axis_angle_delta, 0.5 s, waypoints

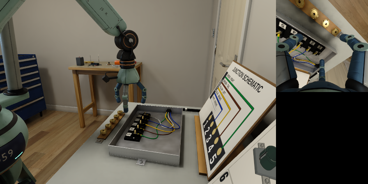R 400 298 73, 0 1 -100, -12 99 0, 108, tips 0 -64 146, 53 31 146, -53 31 146. Base. Camera 622 -348 343, -26 91 -31, 96 26 -3

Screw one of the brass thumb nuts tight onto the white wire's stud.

position: -1.1 0.4 0.0; rotation: 0.00 0.00 1.00 11.5; gripper: 7.2; thumb: 0.0 1.4 0.0; index: -1.9 -1.1 0.0; middle: 1.9 -1.1 0.0
